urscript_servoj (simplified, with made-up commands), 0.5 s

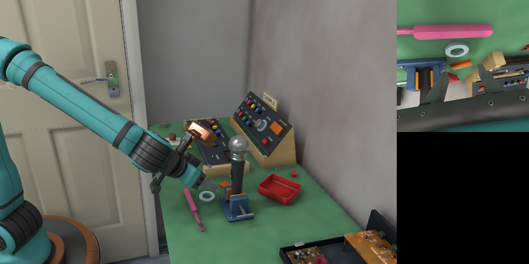R joints 11 -2 123 59 40 -90, 698 2 56, 58 45 -68, -61 79 1, 57. Camera 730 -729 571, -7 90 -44, 100 7 -1
servoj([0.1921, -0.0367, 2.1538, 1.0357, 0.6998, -1.5665])
rq_move(124)

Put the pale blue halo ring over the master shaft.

servoj([0.1945, -0.0353, 2.1733, 1.0811, 0.6711, -1.6020])
